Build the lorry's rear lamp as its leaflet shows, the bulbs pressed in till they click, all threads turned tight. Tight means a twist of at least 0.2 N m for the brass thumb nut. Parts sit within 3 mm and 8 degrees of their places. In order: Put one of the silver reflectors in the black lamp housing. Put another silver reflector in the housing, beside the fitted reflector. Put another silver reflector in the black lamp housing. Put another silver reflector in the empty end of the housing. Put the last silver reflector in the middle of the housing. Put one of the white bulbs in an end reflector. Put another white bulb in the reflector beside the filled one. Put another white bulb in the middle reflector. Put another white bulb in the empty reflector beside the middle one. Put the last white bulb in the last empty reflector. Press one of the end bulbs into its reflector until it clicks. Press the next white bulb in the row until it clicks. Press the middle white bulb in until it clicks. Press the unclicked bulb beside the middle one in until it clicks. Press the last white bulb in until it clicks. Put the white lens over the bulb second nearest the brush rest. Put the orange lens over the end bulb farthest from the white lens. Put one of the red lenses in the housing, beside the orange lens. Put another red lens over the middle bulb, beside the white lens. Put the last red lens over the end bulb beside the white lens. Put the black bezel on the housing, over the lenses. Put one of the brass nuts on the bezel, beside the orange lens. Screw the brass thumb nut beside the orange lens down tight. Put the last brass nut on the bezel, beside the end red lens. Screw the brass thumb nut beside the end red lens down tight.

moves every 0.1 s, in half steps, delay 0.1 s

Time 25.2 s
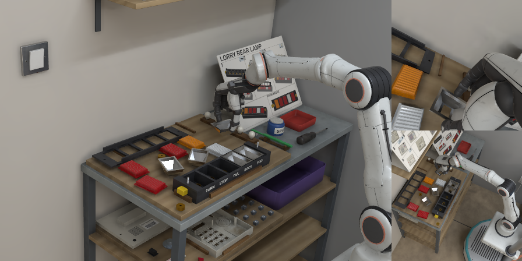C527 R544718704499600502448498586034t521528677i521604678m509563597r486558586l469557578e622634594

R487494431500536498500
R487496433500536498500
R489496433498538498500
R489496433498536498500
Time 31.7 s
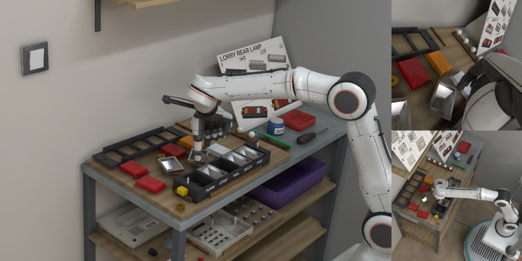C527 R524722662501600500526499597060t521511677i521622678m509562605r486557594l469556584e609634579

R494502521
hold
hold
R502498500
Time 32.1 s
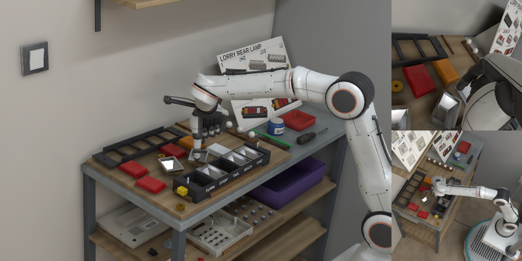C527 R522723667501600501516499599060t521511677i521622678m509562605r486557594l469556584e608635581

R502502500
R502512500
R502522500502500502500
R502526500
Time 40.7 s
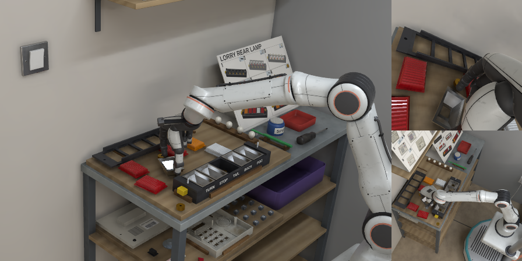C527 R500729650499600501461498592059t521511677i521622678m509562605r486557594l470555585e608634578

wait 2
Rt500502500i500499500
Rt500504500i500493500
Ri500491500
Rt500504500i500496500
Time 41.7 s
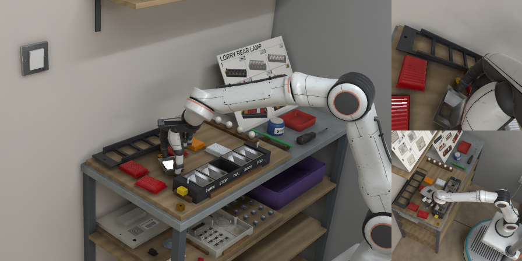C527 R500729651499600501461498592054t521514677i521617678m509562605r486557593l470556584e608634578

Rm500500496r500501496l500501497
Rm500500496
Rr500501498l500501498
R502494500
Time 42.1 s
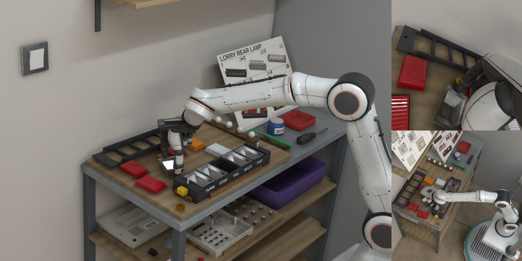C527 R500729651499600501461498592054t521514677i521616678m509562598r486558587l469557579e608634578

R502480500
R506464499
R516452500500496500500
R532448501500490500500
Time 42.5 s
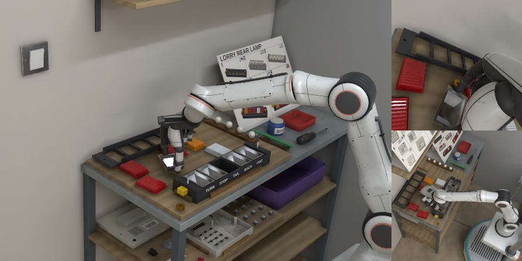C527 R501724650499600501460498592054t521514677i521616678m509562597r486558587l469557578e611633577

R564462500500482500500
R592478499500474500500
R606486499500470500500
R606488499498470500500
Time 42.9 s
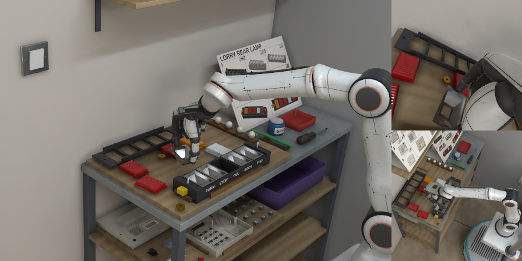C527 R513718650499600502449498586054t521514677i521616678m509562597r486558587l469557578e622628573

R606492497498470498500
R598494498498472498500
R578502500498478500500
R554510501498486500500
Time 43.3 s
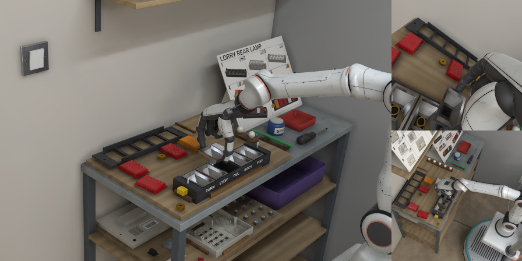C527 R535716650499600502430498572053t521514677i521616678m509562597r486558587l469557578e639625564

R528510499
R510504499500498498500
R502500500
hold
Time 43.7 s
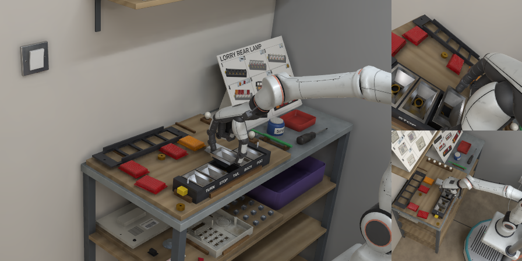C527 R542718650498600501426498567053t521514677i521616678m509562597r486558587l469557578e643625561

hold
hold
R502510500498500500500
R502520502
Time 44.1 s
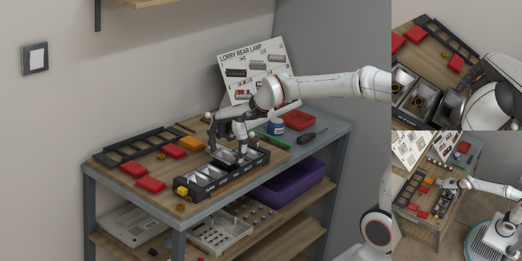C527 R542718650499600501426498567053t521514677i521616678m509562597r486558587l469557578e643625561

R502526502498500500500
R502524500
R500518500
R500510500
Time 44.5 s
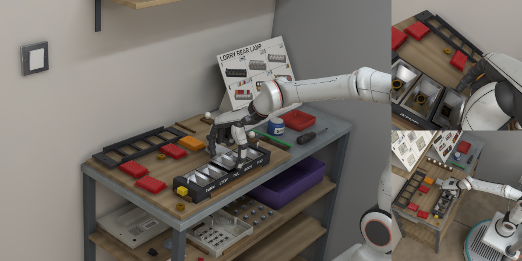C527 R542723650499600500426499567053t521514677i521616678m509562597r486558587l469557578e641625563

R502506500
hold
hold
hold
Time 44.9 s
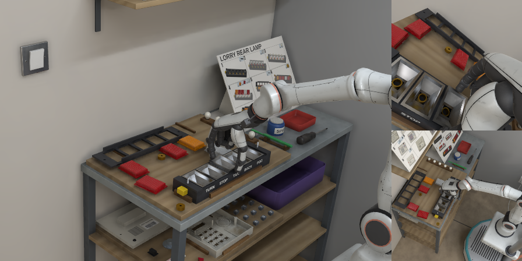C527 R542725650499600500426499567053t521514677i521616678m509562597r486558587l469557578e641625563

Rt500502500i500498500
Rt501500500i500499500
Rt500499500i500501500
Rt500498500i500502500
Rt500498500i500503500
Rt500497500i500503500
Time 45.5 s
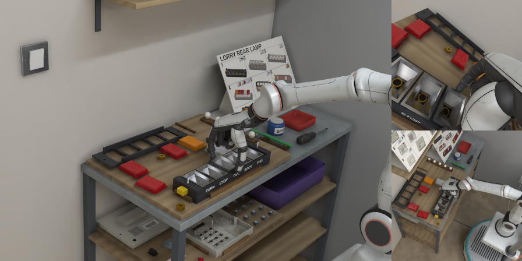C527 R542725650499600500426499567056t521513677i521618678m509562597r486558587l469557578e641625563

Rt500498500i500504500m500500503r500500503l500500502
Rm500500506l501498504
Rm500500506r500499504l501498504
Rm500500504r500500503l501499503
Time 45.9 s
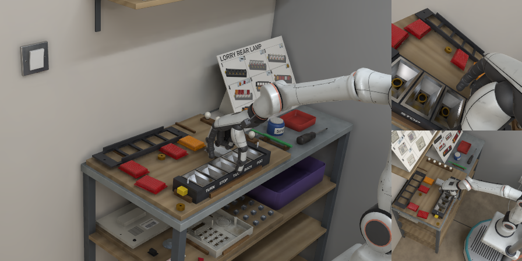C527 R542725650499600500426499567060t521510677i521622678m509561601r486558589l469556581e641625563

Rm500500502r500500503l500500502
hold
Rm500500501l500500501
Ri501502500m500500502
Rt500494500i503508501m499502516
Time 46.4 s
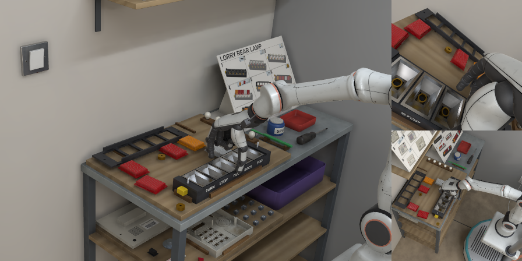C527 R542725650499600500426499567060t521510677i521622678m509561605r486557593l470555584e641625563

Rt500485500i507515501m498516545
Rt500481500i508521499m499558565
Rt500482498i508513499m501574550
Rt500489498i506508499m502557520
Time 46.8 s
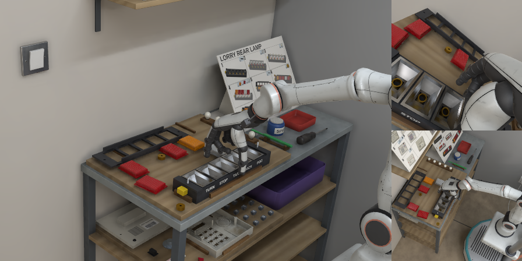C527 R542725650499600500426499567096t521495677i528640679m507583658r486557593l470555584e641625563

Ri503503499m501530501
Rm501515499
hold
hold
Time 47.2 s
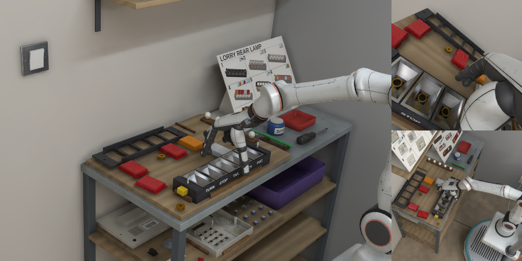C527 R542725650499600500426499567136t521484675i533644678m509648678r486557593l470555584e641625563

R502486500t500509501i500498499m500493500
R502474500t500515501i500493499m500487500
R501468508t500515501i500490499m500487500
R498472518502500500500t500513500i501489500m500488500
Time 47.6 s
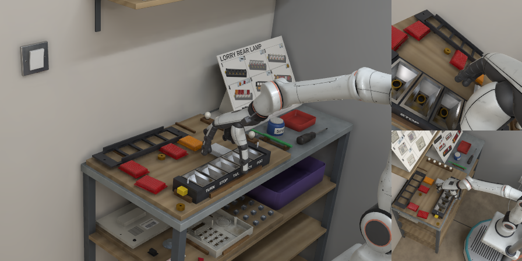C527 R542721650499600500426499567121t521496676i533638678m509638678r486557593l470555584e641625563

R496484537504502498500t500514500i501487500m500488500
R493494551504504498500t500513500i500487500m500488500
R492502559506504497500t500512500i500488500m500488500
R492502561508504497500t500511500i500487500m500488500
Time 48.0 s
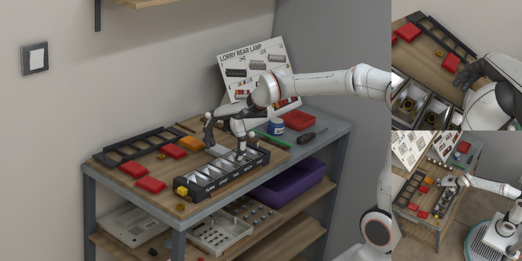C527 R541718659500600502427499568088t521513676i534621678m509623678r486557593l470555584e637625568

R494502561508504495500t500510500i500488500m500488500
R494500559508504497500t500509500i500488500m500488500
R494500559510504497500t500509500i500488500m500488500
R494500559510504497500t500509500i500488500m500488500
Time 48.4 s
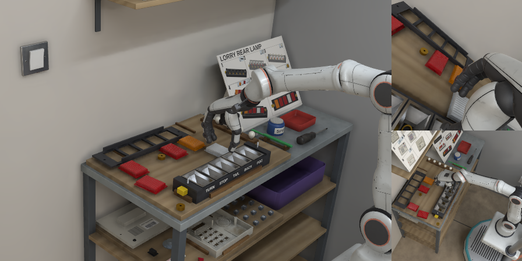C527 R540719671503600506428498570062t521525677i534607678m509608678r486557593l470555584e632627574

R494502559508502497500t500509500i500488500m500488500
R494502559508502497500t500509500i500495500m500494500
R494500557508504497500t500509500i500496500m500495500
R494500557508504497500t500502500i500497500
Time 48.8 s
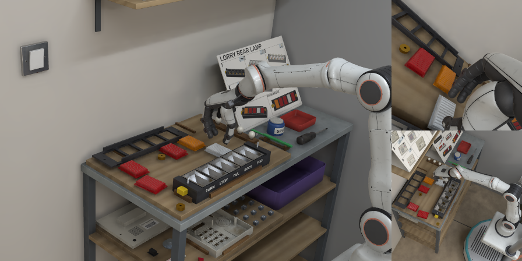C527 R538720685506599511430497571036t521536677i534593678m509594678r486557593l470555584e626629581

R494500559510504497500t501511497i499491498m500492498r500500497l501501498
R494500561510504497500t500501500i500499500m500499500r500500501l501500500
R494500557508504497500t501509498i499497499m500497499r500500499l500500499
R494502557508504497500t499497501i500504501m500503501r500500502l500500501
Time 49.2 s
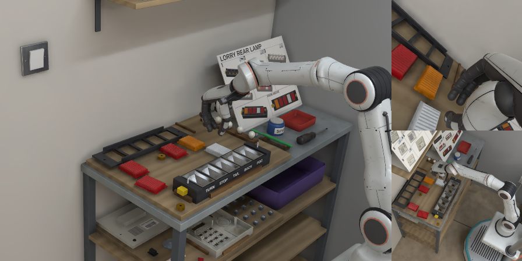C527 R537720698510598515432495573021t522545675i533587677m509588677r486557592l470556583e620633589

R494500557510504497500m500502501l500500501
R494500559510504497500
R494500559508502497500
R494502559508502495500
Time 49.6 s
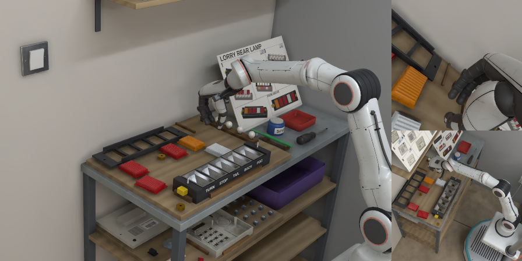C527 R535721713514597520434494575027t521543676i533590678m509591678r486557594l470555585e614640599

R492502557508504495500
R492500559508504497500
R492500559508504497500
R494500557510504497500
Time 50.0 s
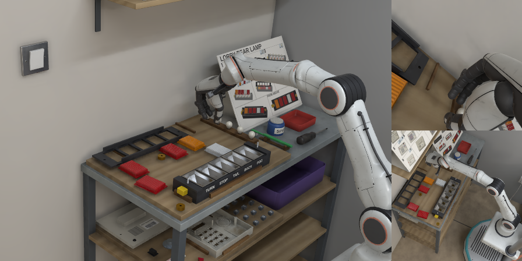C527 R533722725517596523436493576027t521542676i533590678m509591678r486557594l470555585e609645606

R494500557510504497500
R493500555508502497500
R495500549508502497500
R496500541506502497500
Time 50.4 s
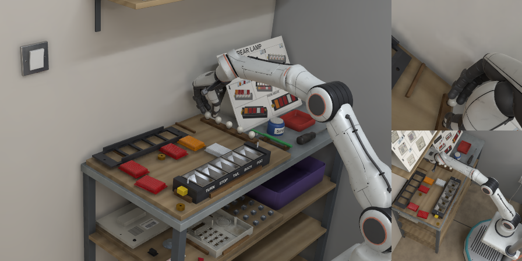C527 R532722738520594527438492578027t521542676i533590678m509591678r486557594l470555585e604655614

R497498528506502497500
R498500520
R498498516504500500500
R499498514
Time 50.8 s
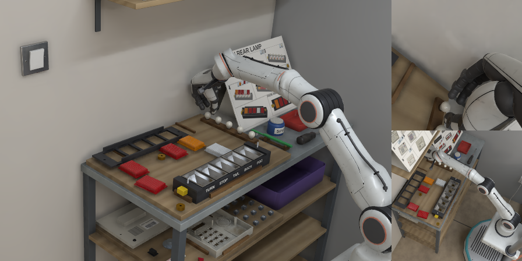C527 R531723745523593529439491578027t521542676i533590678m509591678r486557594l470555585e601662619

R499498508502500500500
hold
hold
hold
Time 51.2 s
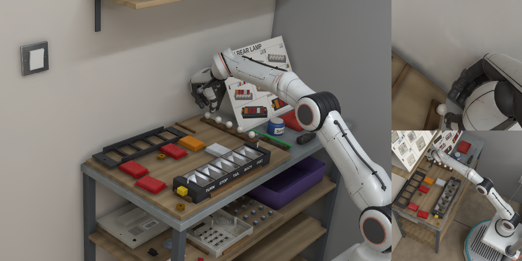C527 R531723747523593530439490578027t521542676i533590678m509591678r486557594l470555585e601664620

hold
hold
hold
R500498496
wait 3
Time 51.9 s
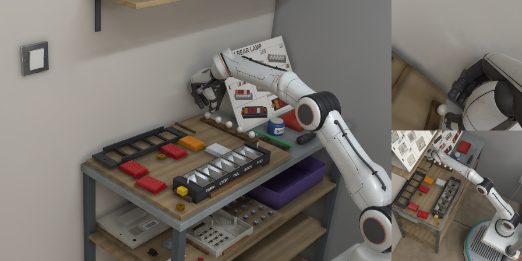C527 R530723747523593530438490578027t521542676i533590678m509591678r486557594l470555585e600664620

R502516498500502500500
R502532498502502500500
R502538498
R502526498
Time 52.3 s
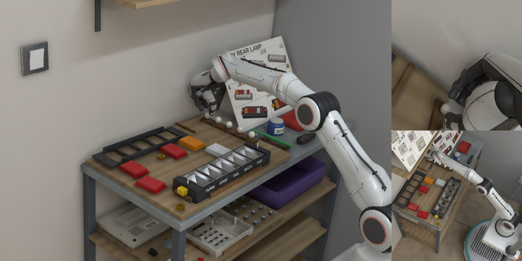C527 R530726747523592530439490579027t521542676i533590678m509591678r486557594l470555585e600664620

R502514498500500500500
hold
hold
hold
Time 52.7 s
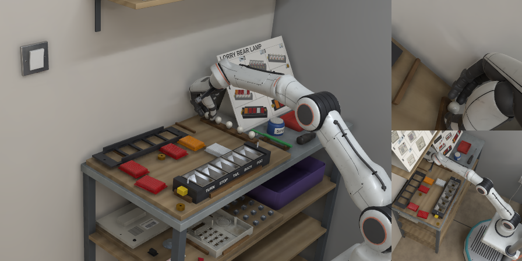C527 R530730747524592530439490579027t521542676i533590678m509591678r486557594l470555585e600664620

hold
Rt500502500i500497500m500497500
Rt500508500i500492500m500491500
Rt500502500i500498500m500499500
Rt500503499i500499499m500499499r499500498l500500498
Rt500502499r500500496l501500496
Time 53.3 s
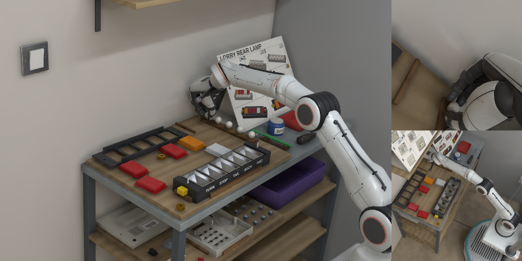C527 R531730747524592530439490579018t521546677i533585678m509586679r486557594l470555585e600664620

Rt500503500i500499500m500497500r500500496
Rm500497499r500500496l501501497
Ri500499500r500501497l500501498
Rt500503499i500499500r500501497l500501498
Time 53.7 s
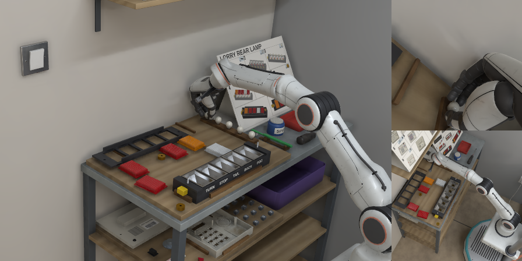C527 R531730747524592530439490579018t521547676i533586678m509586678r486557589l470556580e600664620

R502496500m500498500
R502486500
R502472498
R502462496
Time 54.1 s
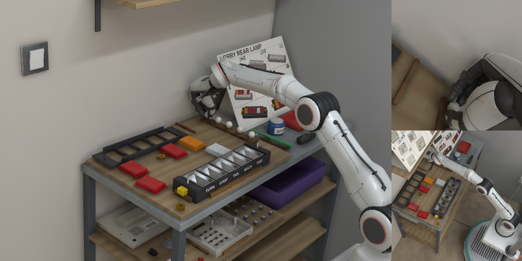C527 R531729747524592530439490579017t522548676i533585678m509586678r486558587l470557578e600664620

R501462488
R498470460500502500500
R493478426
R491484406500502500500
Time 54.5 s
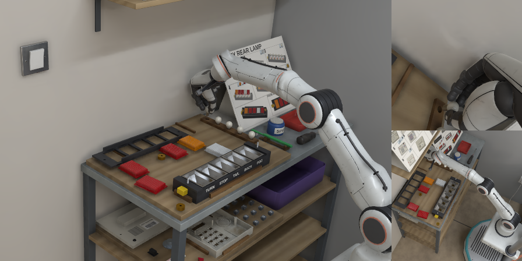C527 R530722743524592530440490579016t522548676i533585678m509586678r486558587l470557578e601660617

R490488399500502498500
R492492398500504498500
R492492398498504498500
R492492398
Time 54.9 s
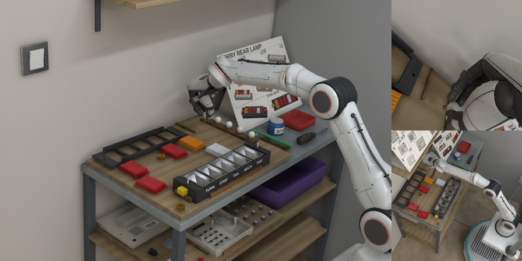C527 R528720722524592531441488580016t522548676i533585678m509586678r486558587l470557578e605645603

R490492399498504498500
R490492400
R490492399496504498500
R492492398
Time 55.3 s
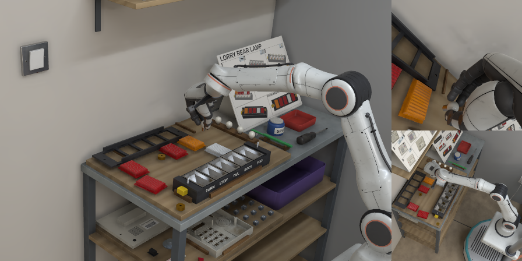C527 R525718700524592531442488581016t522548676i533585678m509586678r486558587l470557578e609637590

R492494400
R490494400498504498500
R490492399
R490492397498504498500
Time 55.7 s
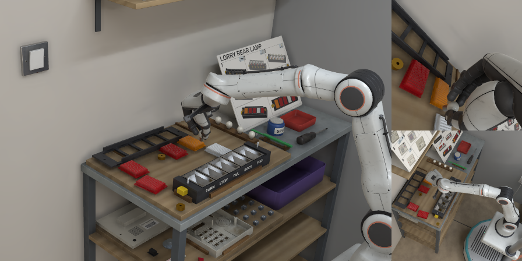C527 R523717679525592530444488582016t522548676i533585678m509586678r486558587l470557578e614632580

R492492402
R491494414
R495494432496502498500
R497496452
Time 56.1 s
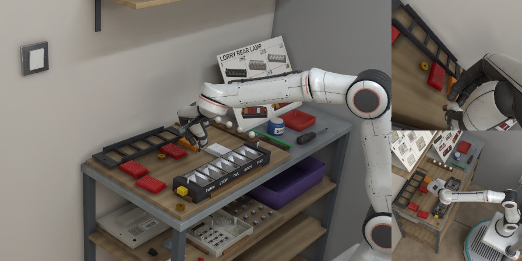C527 R521715658525592530445488583016t522548676i533585678m509586678r486558587l470557578e618629572

R499496466
R500498482
hold
R502498502500502500500
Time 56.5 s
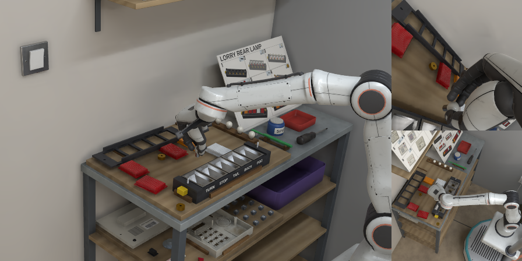C527 R520715650526592529446489583016t522548676i533585678m509586678r486558587l470557578e619629570

hold
hold
hold
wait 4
R504500480498502500500
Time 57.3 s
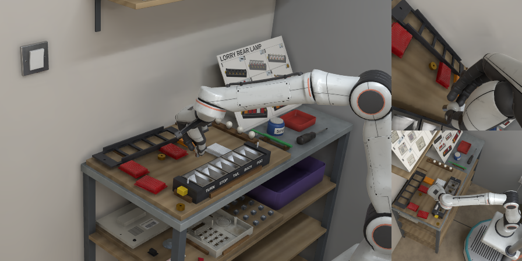C527 R520715650526592529446489584016t522548676i533585678m509586678r486558587l470557578e618629570

R506500459498504500500
R506500439498506502500
R505500429496508502500
R505502427494510501500m500497498
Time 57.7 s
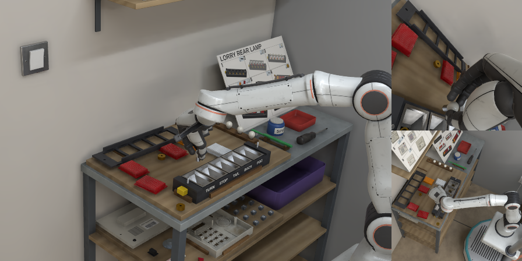C527 R520715642526593527449490585016t522548676i533585678m509586678r486558587l470557578e620628568

R505506431494508499500
R505518445496506498500
R504530463496504500500
R502538482
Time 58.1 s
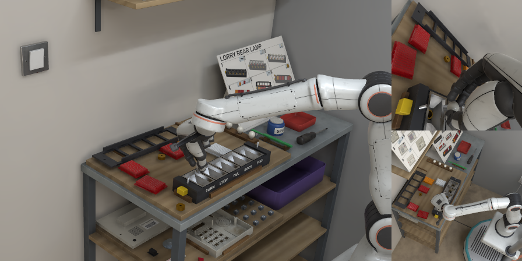C527 R521717627527593523454491588016t522548676i533585678m509585677r486558587l470557578e620628565

R501534494498502500500
R502522500
R502510502
hold
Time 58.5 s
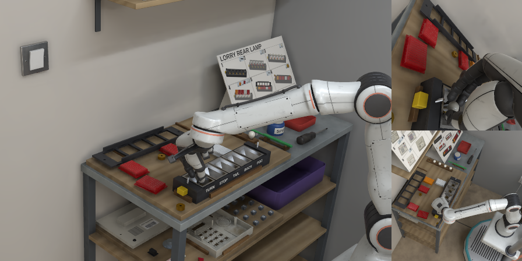C527 R521724625528594522455492589016t522548676i533585678m509585677r486558587l470557578e618629565

R504500500
R504502500
R502502500
R502502500
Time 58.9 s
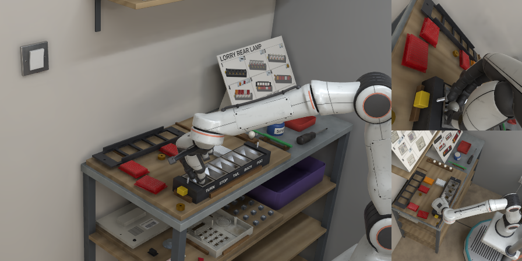C527 R521725625527594522455493589016t522548676i533585678m509585677r486558587l470557578e618629565

hold
R502500502
hold
hold
